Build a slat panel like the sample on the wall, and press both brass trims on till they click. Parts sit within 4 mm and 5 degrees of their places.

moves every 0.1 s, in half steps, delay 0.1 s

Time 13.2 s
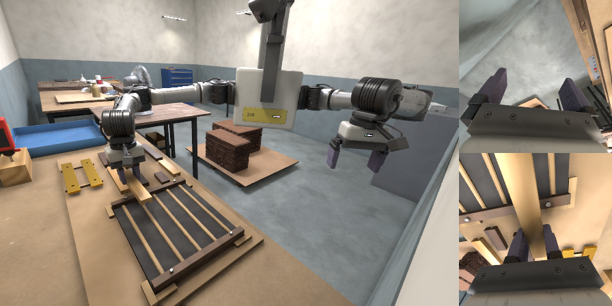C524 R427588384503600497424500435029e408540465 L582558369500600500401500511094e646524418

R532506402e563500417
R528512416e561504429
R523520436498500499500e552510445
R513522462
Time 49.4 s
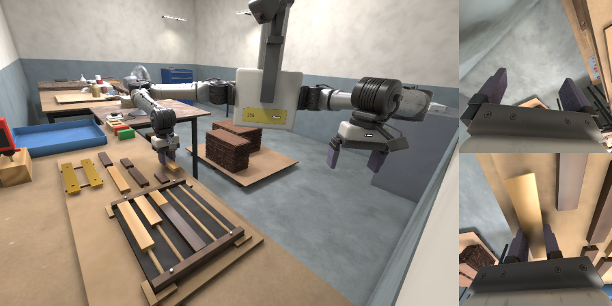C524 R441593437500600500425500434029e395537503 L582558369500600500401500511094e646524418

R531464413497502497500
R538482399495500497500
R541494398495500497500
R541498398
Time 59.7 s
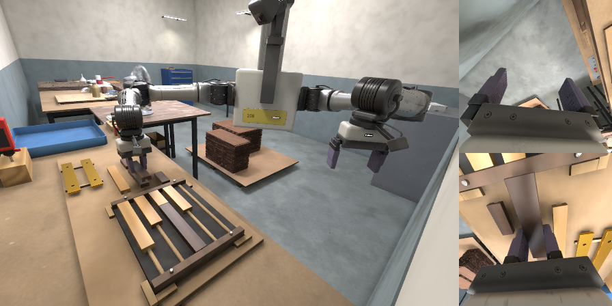C524 R429588403502600497423500436029e401536478 L582558369500600500401500511094e646524418

R588502428499498497500
R588502428
R588500428498500499500
R588498428496500498500e558496419
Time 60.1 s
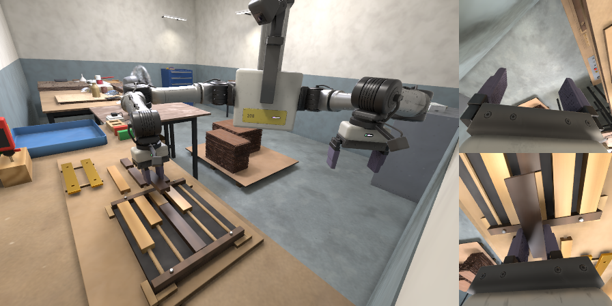C524 R450588386503600497424500435029e412537460 L582558369500600500401500511094e646524418

R588500428
R588498428
R588502428498500499500
R586506429
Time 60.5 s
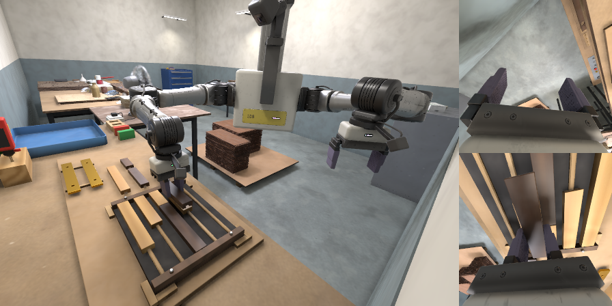C524 R467588372504600496424500435029e427538443 L582558369500600500401500511094e646525418

R575512438
R560516451498500499500
R537520468
R517520486e521504488
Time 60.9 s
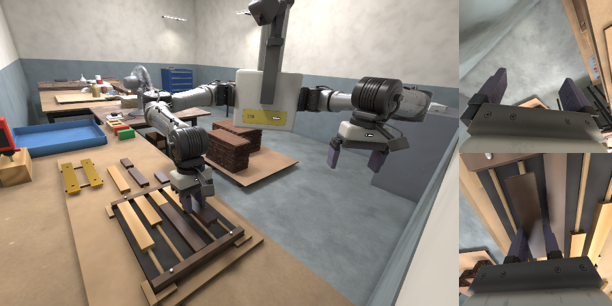C524 R482591359505600495424500435029e441540433 L582558368500600500401500511094e646525418

R504512495
hold
hold
hold
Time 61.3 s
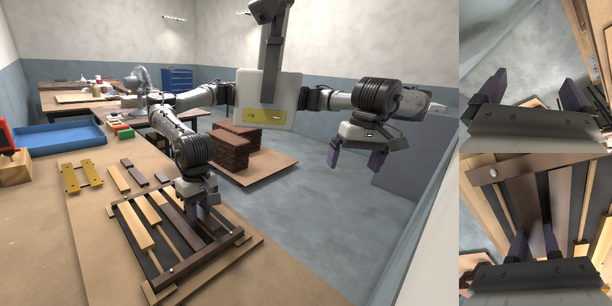C524 R483593359505600495424500435029e442540433 L582558369500600500401500511094e646524418

R500510500498498499500
R501520498
R499522502
R498516504
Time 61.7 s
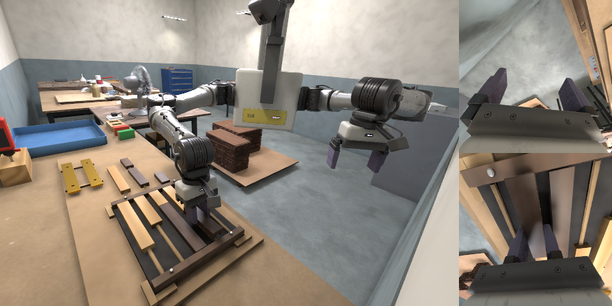C524 R483596359505600494424500435029e442542433 L582558369500600500401500511094e646524418

R497514503505500503500
R497514501508500506500
R500514500507500508500
R500512500506500507500
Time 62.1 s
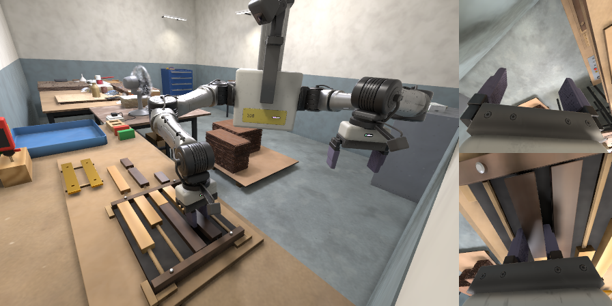C524 R483599359502600498424500435029e444543432 L582558368500600500401500511094e646524418

R500508500
R500502500502500501500
R500502500
hold
R500502500500500500510
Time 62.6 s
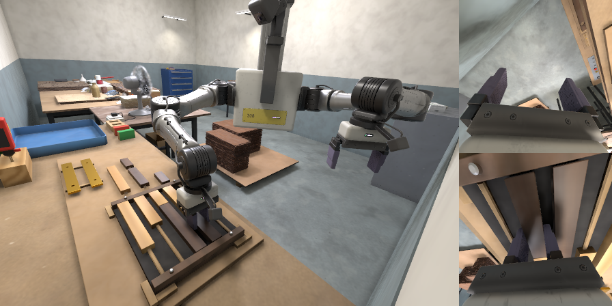C524 R483600359500600500424500435029e445543431 L582558369500600500401500511094e646524418

R500502500500500500507
hold
R500500500
R500496500
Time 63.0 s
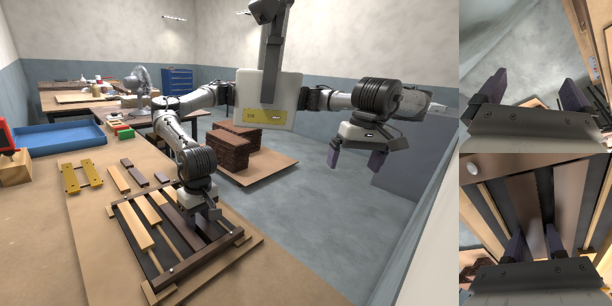C524 R483600359500600500424500435038e445543431 L582558369500600500401500511094e646524418

R500484500
R497470503
R478454514
R455446530500500500510
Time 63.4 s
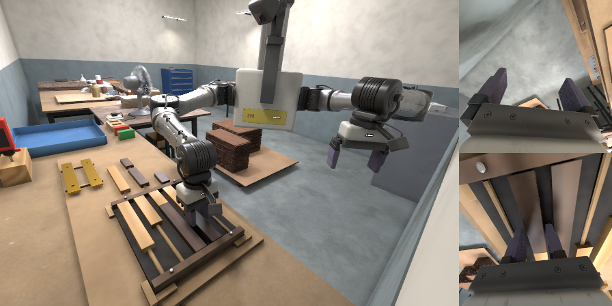C524 R481594360500600500424500435036e443541432 L582558369500600500401500511094e646524418

R430458547e426472545
R416476558e416478558
R411492564
R410496566
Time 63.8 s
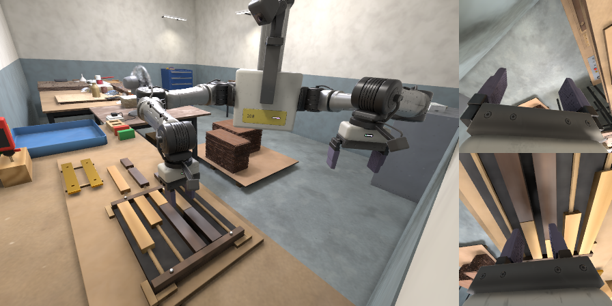C524 R465588372500600500424500435046e426536444 L582558369500600500401500511094e646525418

R411500564
R409502564
R411502564
R411500564e444492578
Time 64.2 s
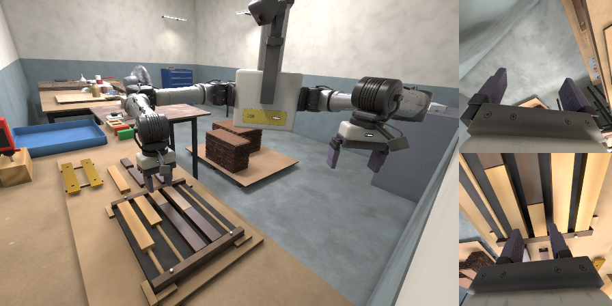C524 R445588386500600500424500435046e411537460 L582558369500600500401500511094e646525418

R411500563500502500500
R410500562
R409502564
R411500564
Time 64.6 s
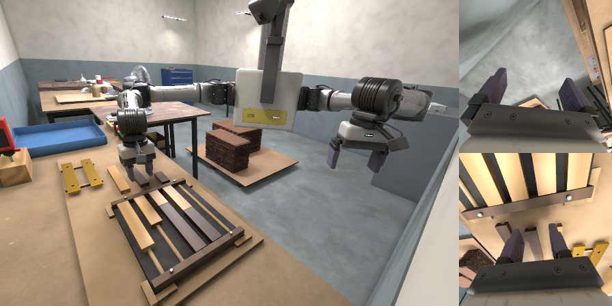C524 R426588399500600500424500436046e402536477 L582558369500600500401500511094e646524418

R411500564
R410500562
R410506562
R415512560
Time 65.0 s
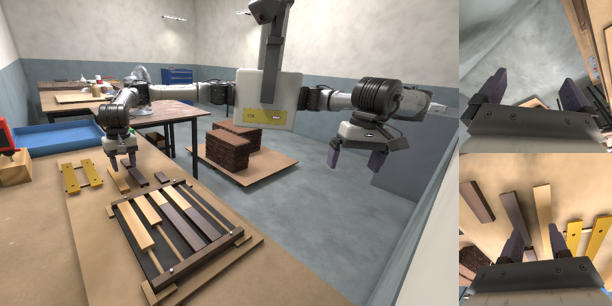C524 R407589413500600500424500435046e396537494 L582558369500600500401500511094e646524418

R430524551
R447532539
R468532521
R487524509
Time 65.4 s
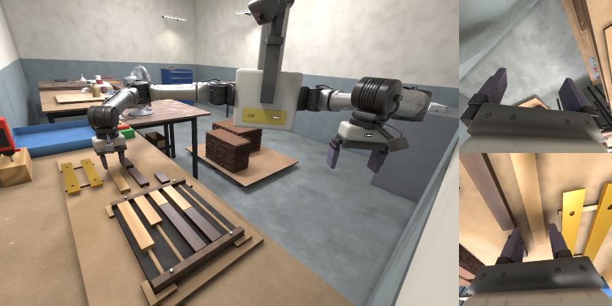C524 R395594422500600500424500436046e395538503 L582558369500600500401500511094e646524418

R497512501
hold
hold
R500516500
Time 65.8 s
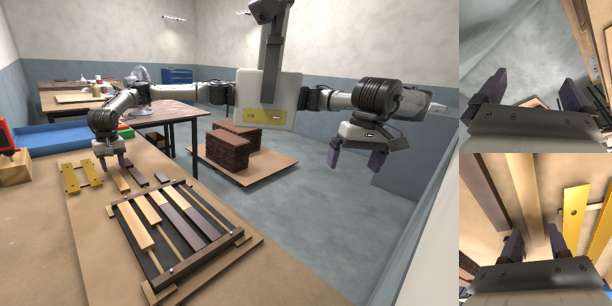C524 R395596422500600500424500436046e395538503 L582558369500600500401500511094e646524418

R501532498500502500500
R501536498
R500526500
R499516502
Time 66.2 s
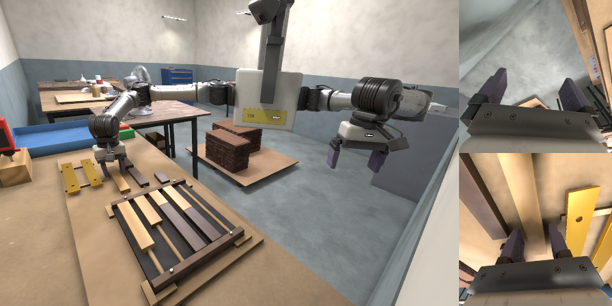C524 R395602422500600500423500436046e395539502 L582558369500600500401500511094e646524418

hold
R500500500
R501498498500500500460
R500500500500500500460
R500500500500500500460
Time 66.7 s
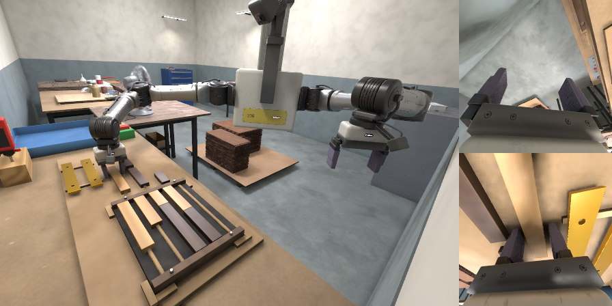C524 R395603422500600500423500436046e395540501 L582558369500600500401500511094e646524418

hold
R500500500500500500461
hold
hold
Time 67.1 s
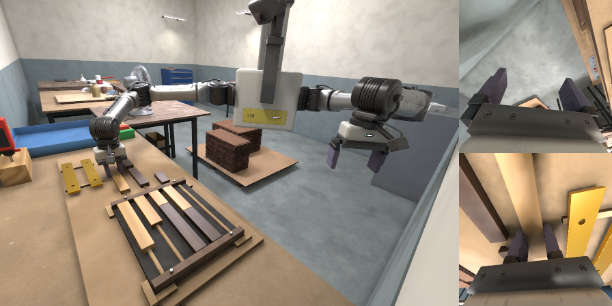C524 R395603422500600500423500436030e395540502 L582558369500600500401500511094e646524418

hold
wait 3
R500486500
R503470499
R514448493
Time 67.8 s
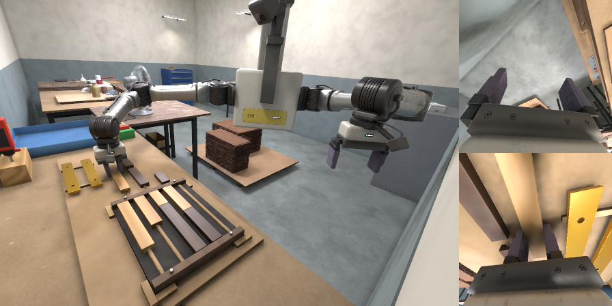C524 R395600422500600500423500436029e395539502 L582558369500600500401500511094e646524418

R533434486e499482493
R562444476e501484478
R584462466498500499500e504490462
R597482461e508496453
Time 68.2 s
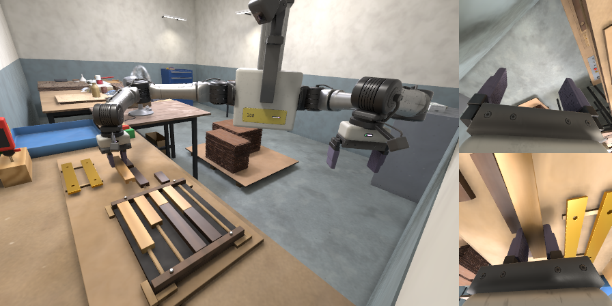C524 R406589417500600500423500436029e395536498 L582558369500600500401500511094e646524418

R602492461499498497500
R601500463499498497500
R599500462497500497500
R600500460
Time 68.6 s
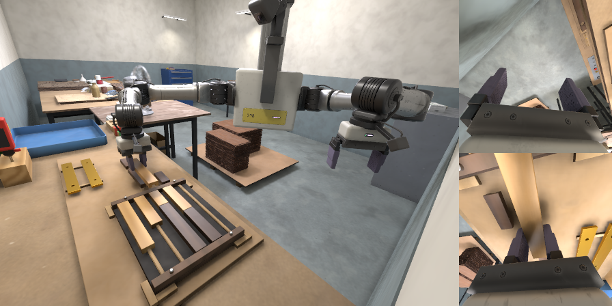C524 R428588409501600499423500436029e398537486 L582558369500600500401500511094e646524418

R600498460496498498500e526498430
R600500460e528494429
R599500462
R599504462499500497500
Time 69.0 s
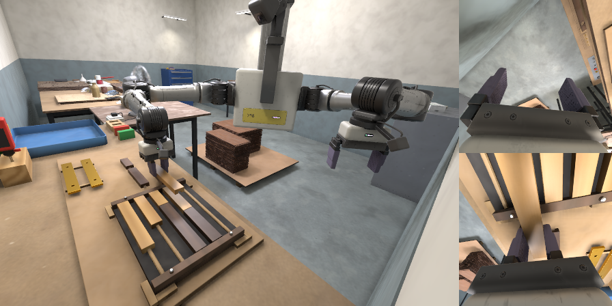C524 R452588400502600497424499435029e405536471 L582558369500600500401500511094e646524418

R596506463
R583512468499500497500
R565516475
R537520486
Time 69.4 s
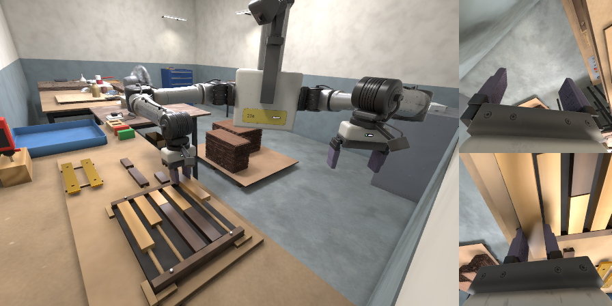C524 R467591394503600497424500435029e413538458 L582558368500600500401500511094e646524418

R516518494498500499500
R503512497
hold
R500500500
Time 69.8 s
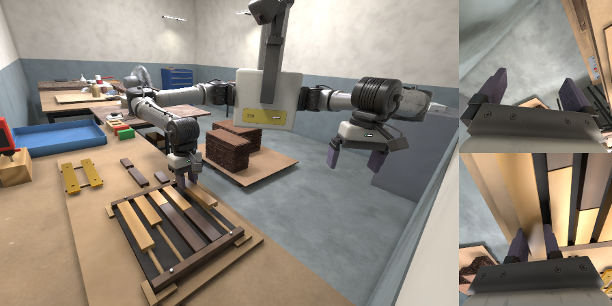C524 R469593393503600496424500435029e414540456 L582558369500600500401500511094e646524418

hold
hold
R500512500e500500500
R500522500499498497500e500500500
R499522502e499508502
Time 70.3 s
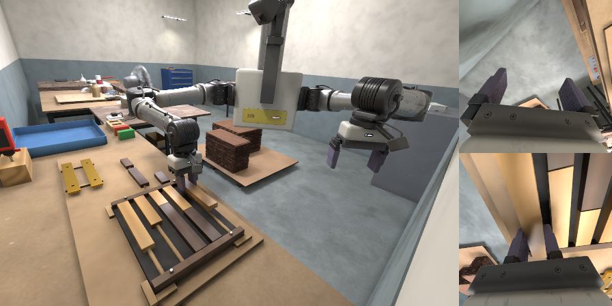C524 R469596393504600496424500435029e414540456 L582558369500600500401500511094e646524418

R496514505500500500500e499508502
R498512504503500503500
R500514500505500504500
R500514500506500505500
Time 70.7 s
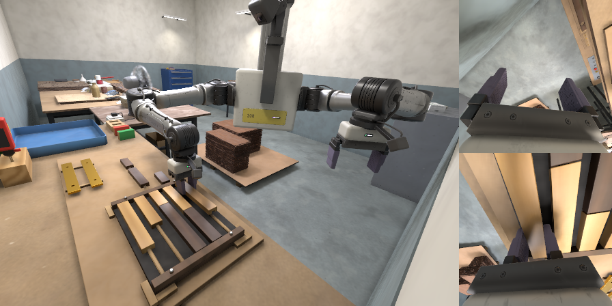C524 R469599393502600498424500435029e415541456 L582558369500600500401500511094e646524418

R500510500505500504500
R500504500
R500502500
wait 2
R500502500500500500510
R500502500500500500507
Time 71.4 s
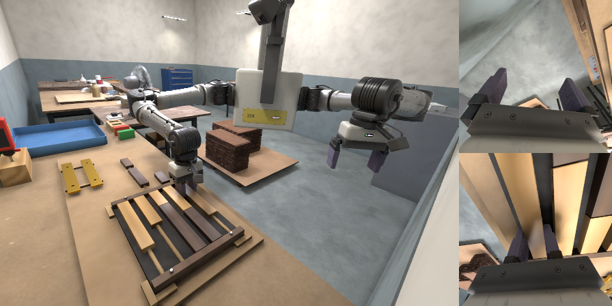C524 R469600393500600500424500435029e416541454 L582558369500600500401500511094e646524418

hold
hold
hold
R500498500
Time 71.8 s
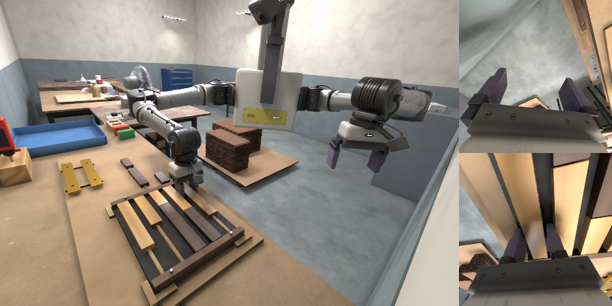C524 R469600393500600500424500435036e416541454 L582558369500600500401500511094e646524418

R500490500
R500476500
R487460509
R464448525
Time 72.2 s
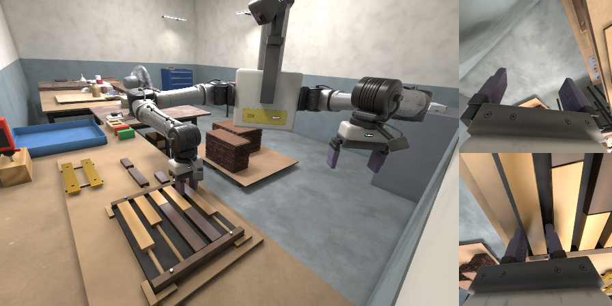C524 R468596394500600500424500435036e415540456 L582558368500600500401500511094e646524418

R437450541500500500510
R418468554
R410486562e448490588
R408494565e453492593
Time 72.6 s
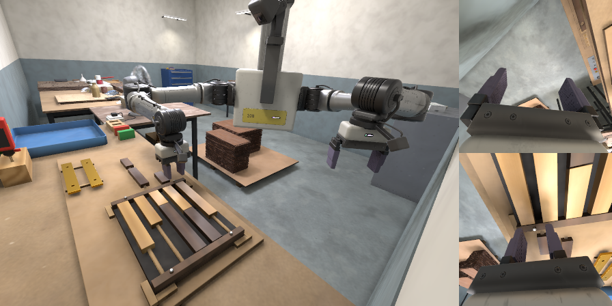C524 R452588405500600500424500435042e405536471 L582558369500600500401500511094e646524418

R409498564e458496595
R406502565e464500596
R406500565
R406500565
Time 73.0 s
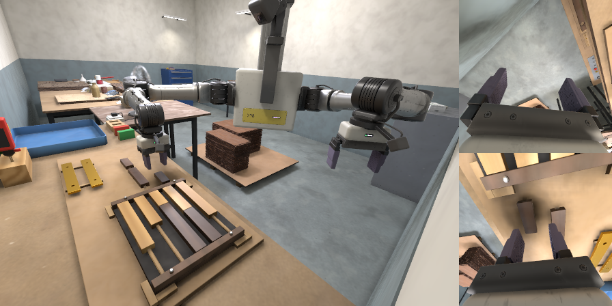C524 R432588418501600500424500435046e397536492 L582558369500600500401500511094e646524418

R406500565
R406502565
R407504563
R407508563
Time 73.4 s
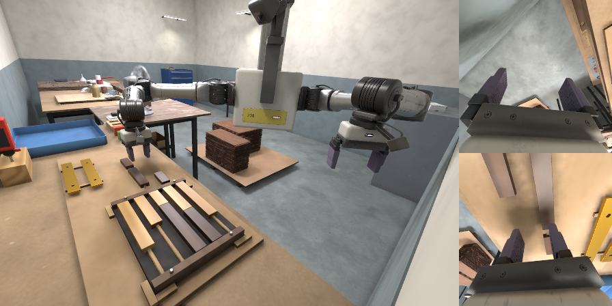C524 R412588432501600500424500435046e394536512 L582558369500600500401500511094e646524418

R417516556
R432528546501498503500
R454532532
R477530516500500500500
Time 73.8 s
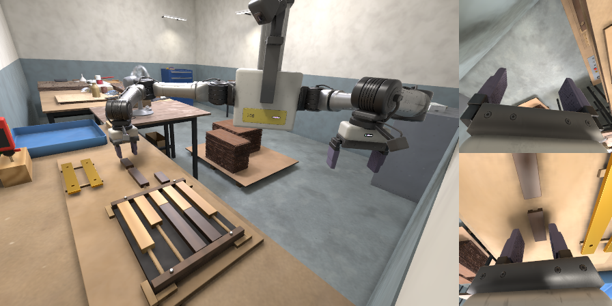C524 R397594443500600500425500434046e394536523 L582558369500600500401500511094e646524418

R491520505
hold
R500502500
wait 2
R500516500
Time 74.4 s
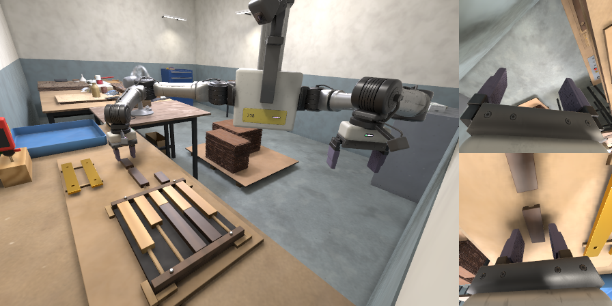C524 R397596443500600500425500434046e395536524 L582558369500600500401500511094e646524418

R500530500
R500534500
R500528500
R502516501
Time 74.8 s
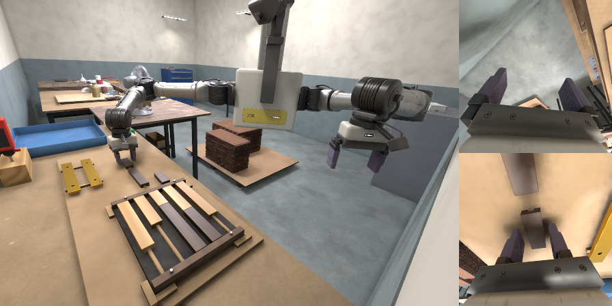C524 R396602443500600500425500434046e394537523 L582558369500600500401500511094e646524418

hold
hold
R500500500500500500460
R500500500500500500460
R500500500500500500460
